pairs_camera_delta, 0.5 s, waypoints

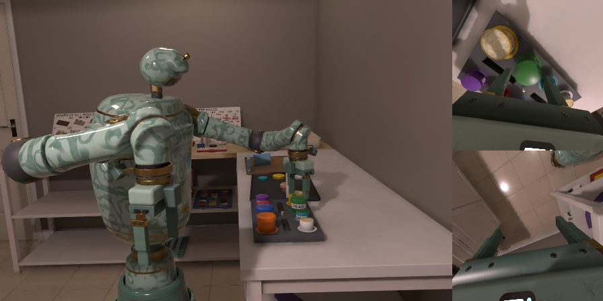R -124 174 706, 5 98 18, 27 -19 94, 110. L 251 147 1313, 5 98 19, 47 15 -87, 67. Base. Camera 490, -4 -98 -19

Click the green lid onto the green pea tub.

L: position x=+0 y=+0 z=+0 grip=-43 | base forward=+0 left=+0 turn_left=+0.0
